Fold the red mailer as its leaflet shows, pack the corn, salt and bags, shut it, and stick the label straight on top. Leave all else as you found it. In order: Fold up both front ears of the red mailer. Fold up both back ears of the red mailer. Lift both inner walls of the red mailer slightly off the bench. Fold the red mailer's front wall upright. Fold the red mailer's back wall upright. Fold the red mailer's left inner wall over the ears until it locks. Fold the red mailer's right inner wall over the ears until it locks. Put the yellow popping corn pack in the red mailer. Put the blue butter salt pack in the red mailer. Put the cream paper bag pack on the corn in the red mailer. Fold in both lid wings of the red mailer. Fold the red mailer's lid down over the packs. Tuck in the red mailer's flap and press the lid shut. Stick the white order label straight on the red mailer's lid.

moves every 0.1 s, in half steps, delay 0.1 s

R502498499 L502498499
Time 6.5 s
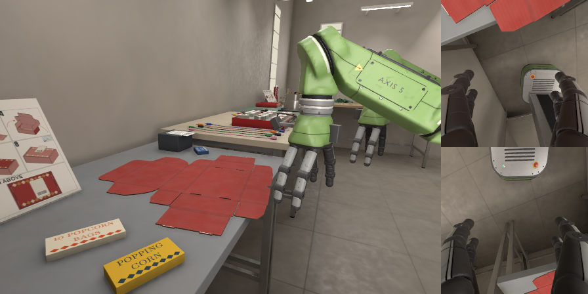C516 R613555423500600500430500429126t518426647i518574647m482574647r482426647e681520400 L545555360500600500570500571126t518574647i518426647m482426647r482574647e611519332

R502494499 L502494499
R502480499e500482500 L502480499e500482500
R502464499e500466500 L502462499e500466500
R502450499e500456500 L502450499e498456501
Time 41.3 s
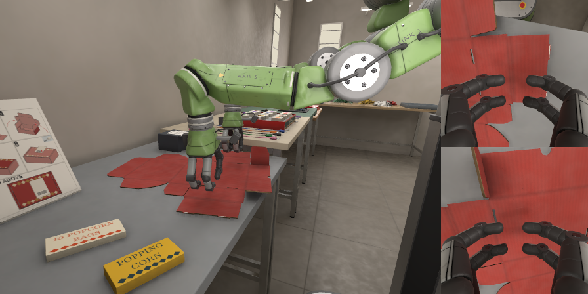C516 R512567463507599485473488405021t518479628i518516626m482516626r482484627e582487456 L492567390513599510475513404029t518524630i518479629m482479629r482522629e558498363

R439528549t500494503m500511505 L423530490497500497500
R443532539 L433532497
R463520521e449492518 L460520498e451466509
L488506499500500504500
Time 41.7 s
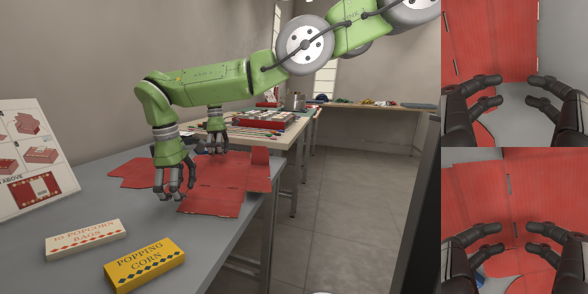C516 R500573474512598486472490404033t518475631i518524630m482524630r482476630e561481464 L476573387518598507475511404034t518525631i518475631m482475631r482525631e536487366

hold
R505492498501500502500
hold
hold
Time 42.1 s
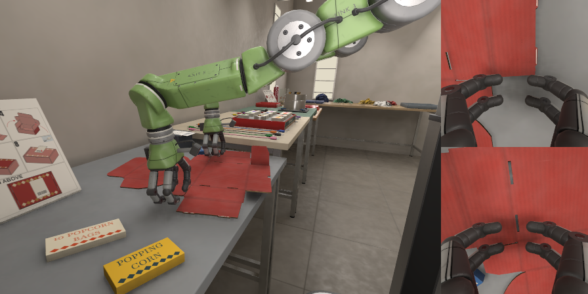C516 R498574475511599487473490404034t518475631i518525630m482525631r482475630e560481464 L474574387516598507475510404034t518525631i518475631m482475631r482525631e535486366

hold
R502500499
hold
R505496498e500504500 Le498502501
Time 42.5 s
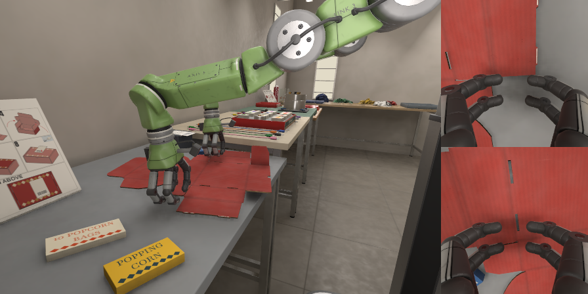C516 R497574475511599487473490404034t518475631i518525630m482525631r482475630e560481464 L473574387516598506475510404034t518525631i518475631m482475631r482525631e535486366

Re502510499 L504494500e500512500
Re502518499 Le502522499
R502496499e504522500 Le504528498
Re502526499 Le502530499
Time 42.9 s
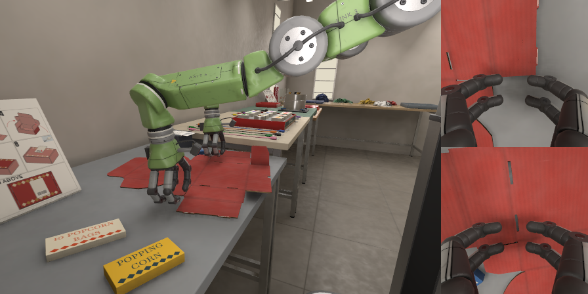C516 R498574475510599487473490404034t518475631i518525630m482525631r482475630e561484464 L474574387516599507475510404034t518525631i518475631m482475631r482525631e536490366

Re500522500 Le500526500
Re498516501 Le497518499
Re496510502 Le496510500
Re496506502 Le496506500
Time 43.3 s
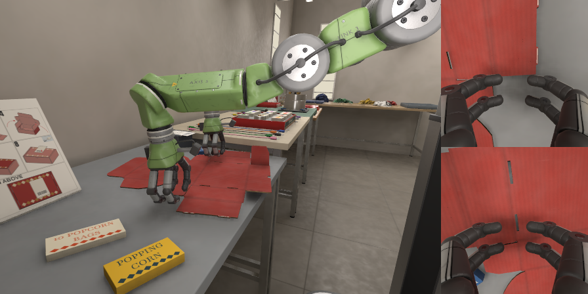C516 R497573475510599487473490404034t518475631i518525630m482525631r482475630e563489464 L474574387516599507475510404034t518525631i518475631m482475631r482525631e538496366

Re495502502 Le496504500
Re495502502 Le494502501
Re495502502 Le494500501
Re498510501 Le498510501
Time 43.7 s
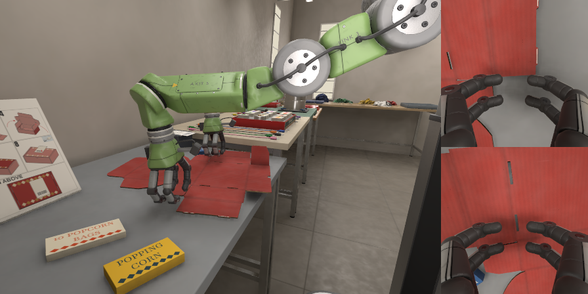C516 R498573475511599487473490404034t518475631i518525630m482525631r482475630e563490463 L474574387516598507475510404034t518525631i518475631m482475631r482525631e538498366

L504498498
hold
hold
hold
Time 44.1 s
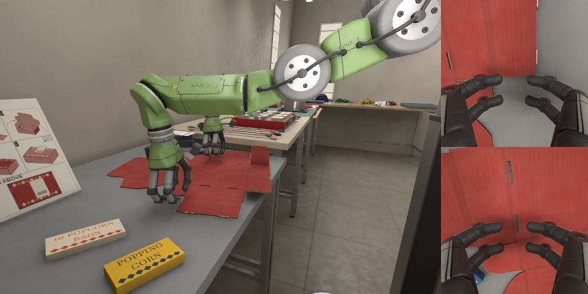C516 R498573475510599487473490404034t518475631i518525630m482525631r482475630e564492463 L474574387516599507475510404034t518525631i518475631m482475631r482525631e538499365

hold
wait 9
R529502491505494506500t500496500i500504500m500504500r500496500 L502486499
R558506483509490516500 L504476498
R578508478512488517500e615570462 L512472497501502502500t500503500i500497500m500497500r500503500
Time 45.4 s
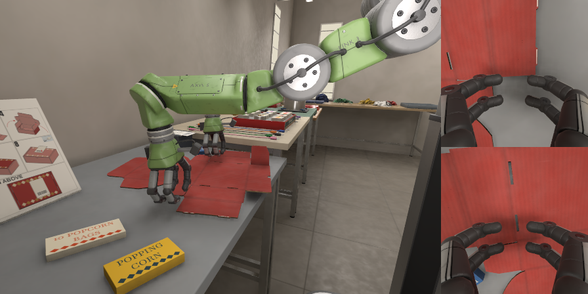C516 R499574474509599488474491404035t518474631i518526630m482525631r482475630e567494462 L474573387516598507475511404034t518525631i518475631m482475631r482525631e538499365

R591504477510490513500 L527474497501504508500t500505500i500495500m500495500r500505500
R601506477509494509500 L541480495504508514500
R604508478508496503500 L558488492506510519500
R593510478506498499500 L567494488507510521500
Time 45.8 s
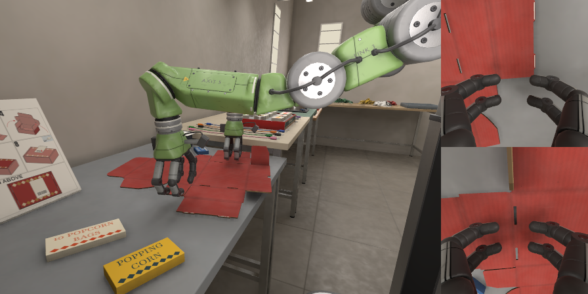C516 R517575470499600496482496402042t518471631i518529630m482529631r482471631e593506454 L478568387511599508472510405042t518529631i518471631m482471631r482529631e547504364

R569508483504500498500 L569498483506506519500
R548506485 L567502479505502517500
R537506486501500497500 L566504477507500515500
R530506484 L557502481506500513500
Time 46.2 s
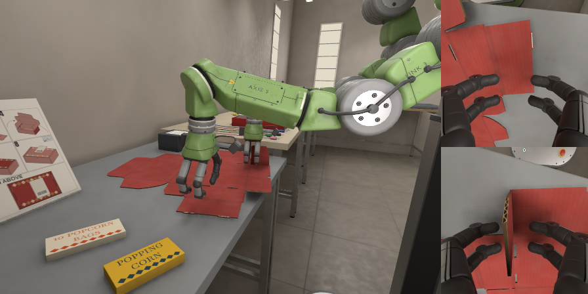C516 R533577466499600499482499402042t518471631i518529630m482529631r482471631e608509450 L492567383496599512466510407044t518530631i518470631m482470631r482530631e569514358

R516504482502500499500 L533500490
R503502477 L512500497501500502500
R492500473500504500500 L500500500
R491500469500508500500
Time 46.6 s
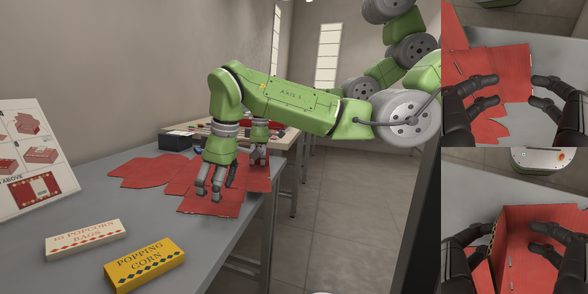C516 R536578462500600500482500402042t518471631i518529630m482529631r482471631e612509449 L499567381490598515465510407044t518530631i518470631m482470631r482530631e580517355

R492498466500508500500
R491498465500508500500
R491498465498510501500
R491498465498510501500
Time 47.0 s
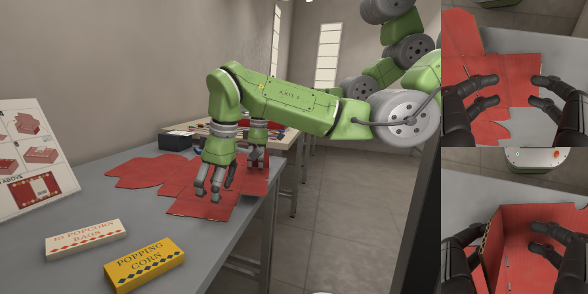C516 R534578456500600501477501403042t518471631i518529630m482529631r482471631e611509448 L499568381490598514465510407044t518530631i518470631m482470631r482530631e580517355

R492500466500508500500
R490500467500508500500
R489498465500510500500
R493498470498508501500
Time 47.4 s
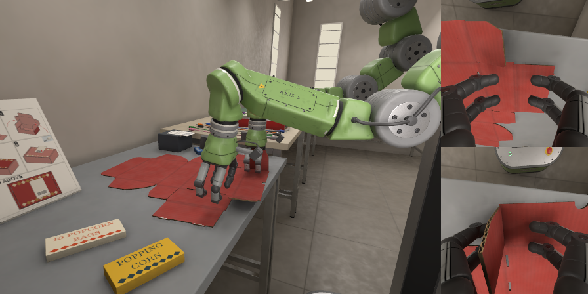C516 R532578448500600501470501405042t518471631i518529630m482529631r482471631e609508447 L499568381490598514465510407044t518530631i518470631m482470631r482530631e580517355

R498500486
R502500495
R502498499500500500500
hold
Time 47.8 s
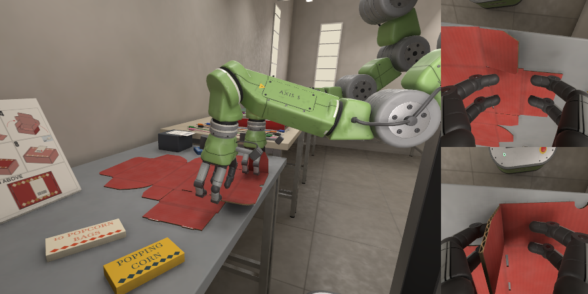C516 R531578444500600500466500406042t518471631i518529630m482529631r482471631e608508447 L499568381490598515465510407044t518530631i518470631m482470631r482530631e580517355

hold
R503506501 L507518506511502495500t500504503i500494504m500495504r500506504
R505510502 L514536511521502493500t500505504m500495505
R507516501 L510540509517502495500
R507516501 L506530504508500499500
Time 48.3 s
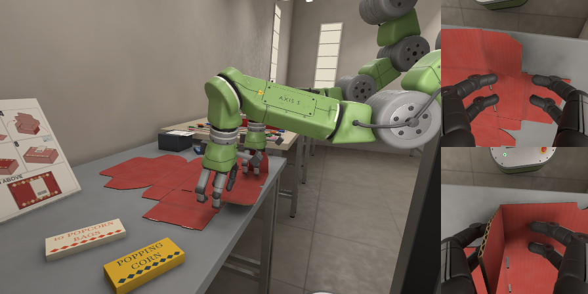C516 R531579444500600500467500406042t518471631i518529630m482529631r482471631e608508447 L500571382493597522465518408052t518534634i518466634m482466634r482534634e580518355

R507516501m500501501 L503516507
Ri500501502 L507508515
Ri500502503 L509500525
Rm500502503 L513496534t500498498i500503497m500502496r500497497
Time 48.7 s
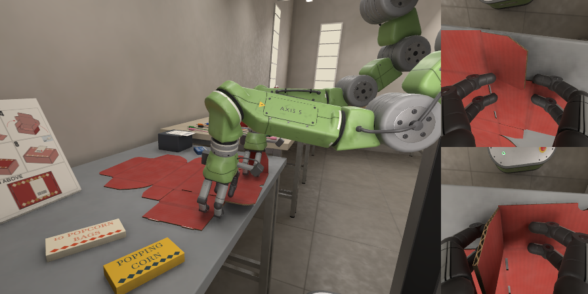C516 R531580444499600499466499406041t518471631i518528628m482528629r482471631e608508447 L501576384494597526465522409055t518535635i518464635m482465636r482536635e580519355

Ri500502504m500503503 L512484532502502499500t500497498i500503500m500502500r500497500
Ri500503504m500503504 L510472526505502498500t500493497i500509498m500508498r500491498
L509464525507500497500t500497497i500504497m500504497r500496497
Ri500503505m500503504 L509464529507500497500t500496500i500507497m500508497r500493497
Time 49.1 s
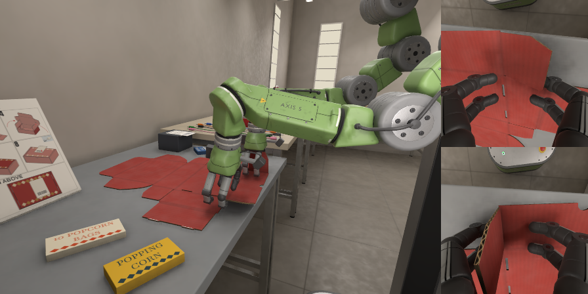C516 R531580444499600499466499406041t518471631i518528629m482528629r482471630e608508447 L504573390495596527465523409048t518532633i518468634m482468634r482532634e581518356

Rm500504504 L514470536509502496500t500491498i500515494m500515494r500485494
Rm500504504 L514476542509502496500t500488498i500517494m500517494r500483494
Ri500504505 L516488545508502499500t500492498i500512496m500511496r500488496
Rm500505504 L517500547506502499500t500503500i500491503m500491503r500509503
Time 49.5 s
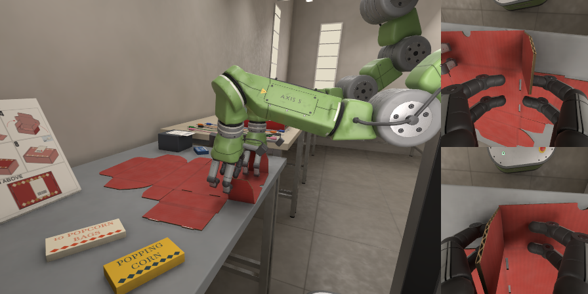C516 R531579444499600499466498406041t518471631i518528630m482528630r482471630e608508447 L506567398497594533465530411025t518524631i518482628m482482628r482518628e581517356

L517510543505500498500t500507500i500487504m500487504r500513504
Ri500505504 L515518539509500496500t500507499
L511524530511502495500t500505500
Ri500505504m500505503 L508526523512502497500t500503501
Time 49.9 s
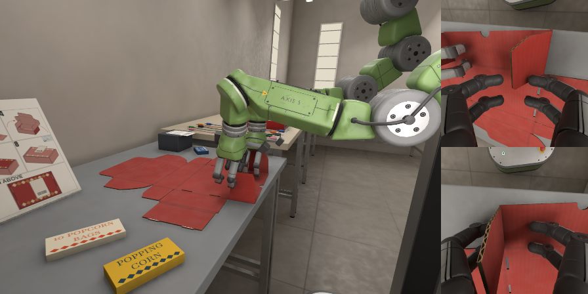C516 R531579444499600499466498406041t518471631i518528630m482528630r482471630e608508447 L509568407499593537465535413036t518527630i518475630m482475630r482525630e582517357

L505528515
Rm500506503 L502526510500500500500t500500501
L502518505t500499500
L502510504
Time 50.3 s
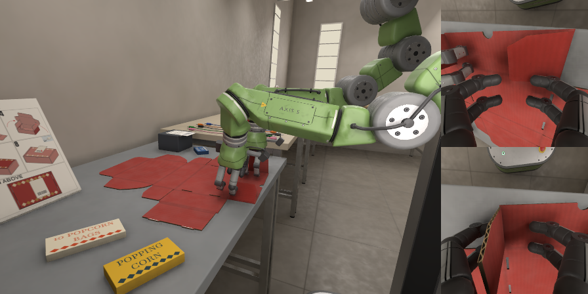C516 R531579444499600499466498406042t518471631i518529630m482528630r482471630e608508447 L511574411501591541464539415040t518530631i518474630m482473631r482526630e582519357

Lt500499500
L501500502t500501500i500497500m500498500r500502500
L501482502t500501501
L499460498i500498500r500502500
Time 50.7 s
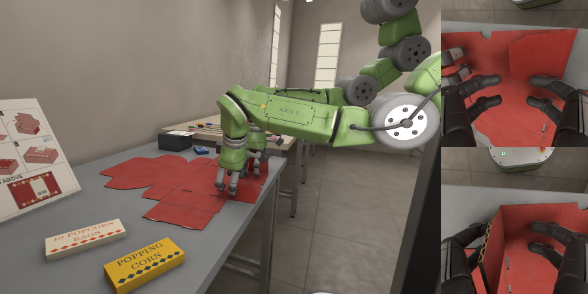C516 R531579444499600499466498406042t518471631i518529630m482529630r482471630e608508447 L511574411501591541464538415041t518529630i518472630m482473631r482527630e582519358

Ri500505505 L496452491493498503500
L494458481485498505500
L488472468477496508500e495496504
R507514501 L483484462475496509500t500499500e495500504
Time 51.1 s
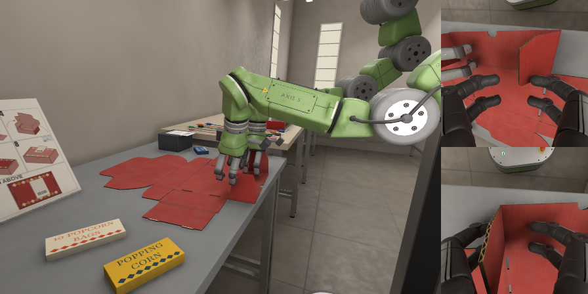C516 R531579444499600499466498406042t518471631i518529630m482529630r482471630e608508447 L510565408498594534464531412043t518530631i518471630m482471631r482529630e582517358

R505500502m500506504 L488494473483498505500e497500503
R499482507t500502500i500500502m500501502r500502500 L492498488492500501500t500497500i500502500m500502500r500498500e493498503
R477466521498498501500t500503499i500495498m500495498r500504499 L485500487492500492500t500496499i500503499m500504499r500497499
R451452537491500504500t500507497i500487493m500486493r500510496 L472496477487498486500t500498500i500502500m500502500r500498500
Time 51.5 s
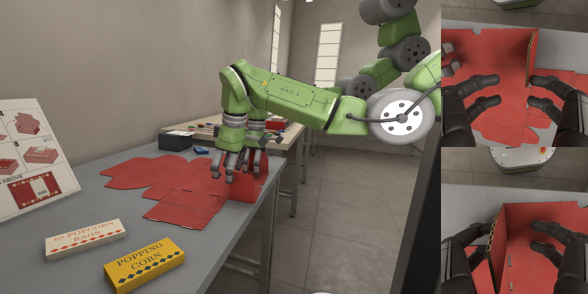C516 R530577446500600499467499406043t518472631i518531634m482532633r482472630e608508447 L507564403495597523465520409040t518528631i518472630m482472631r482528630e581517358

R440450551487500501500t500512495i500479489m500478489r500518492 L457492473486498482500t500499499i500503499m500503499r500497499
R436452559488500499500t500501501i500499500m500502500r500500501 L442490473486500482500t500495498i500510497m500509497r500490497
R439456569492500492500t500497502i500503502m500502502r500497502 L421486476486500484500t500501500i500501500m500501500r500499500
R438458578492500488500t500494503i500510505m500509505r500491505 L406482481487500486500t500496499i500506498m500507498r500494498
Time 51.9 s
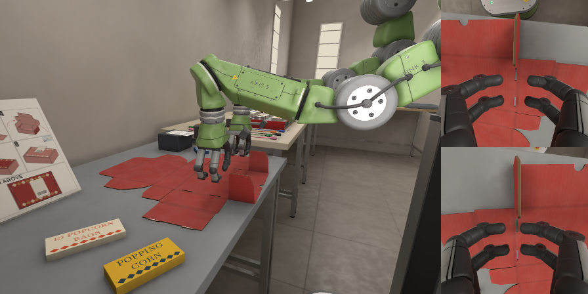C516 R517567457500600490467491406022t518479629i518518627m482519627r482482627e596504451 L497563397507599514468515407030t518524629i518478629m482478629r482522629e567511362

R437460580494500487500 L400478481488500488500t500501501i500496502m500496502r500504502
R436466579495500489500 L402482482490502491500
R436486568497500493500 L406494489494500496500
R438504554r500499500 L419508499
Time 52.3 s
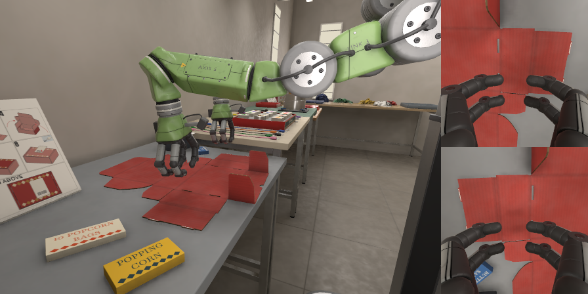C516 R504560474510598485466489407034t518474630i518525630m482525630r482476631e575493460 L475560393517598506468511406032t518524630i518476630m482476630r482524630e542498367

R461506530 L451508502499500503500
R486500508 L485502500
hold
hold
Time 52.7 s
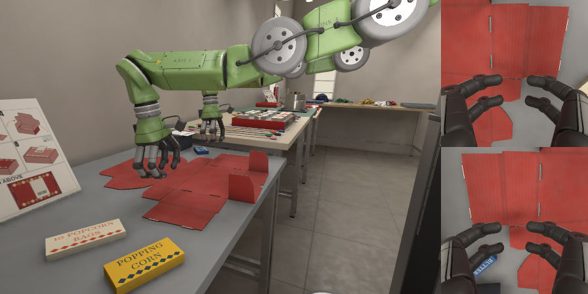C516 R496561479510598485466489407034t518474630i518525631m482525630r482475631e564488466 L466561393517598505469510406034t518525630i518475630m482475631r482525630e530488370

hold
hold
R497500499
L502500499
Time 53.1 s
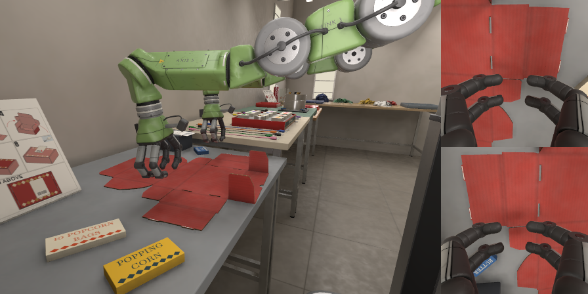C516 R496561479510598485466489407034t518474630i518525631m482525630r482475631e564488465 L466561393516599505469510406034t518525630i518475630m482475631r482525630e530489370

hold
hold
R504498498
hold
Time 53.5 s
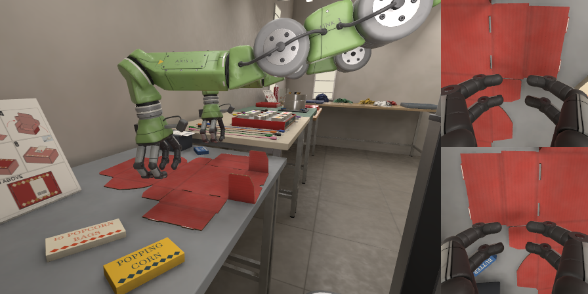C516 R496561479510598485466490407034t518474630i518525631m482525630r482475631e564488465 L466561393516599505469510406034t518525630i518475630m482475631r482525630e530489370

R502510499e496512500 L502508499e496510502
R502526499e496530502 L502526499e496526502
R504542498e496544502 L504542498e496540502
R502546499e496546502 L504546498e496544502
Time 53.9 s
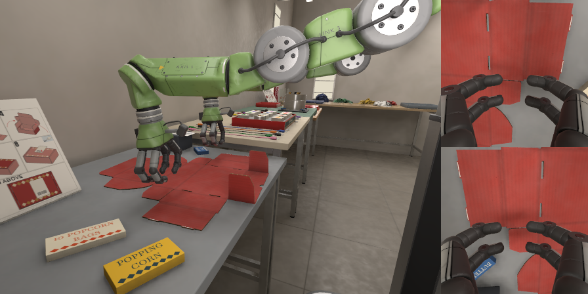C516 R496567479510598485466490407034t518474630i518525631m482525630r482475631e564494465 L466567393516599505469510406034t518525630i518475630m482475631r482525630e530494370

R502544499e496544502 L504542498e496544502
R502532499e496534502 L504532500e496532502
R504514498 L503514501e498512501
Le496498502
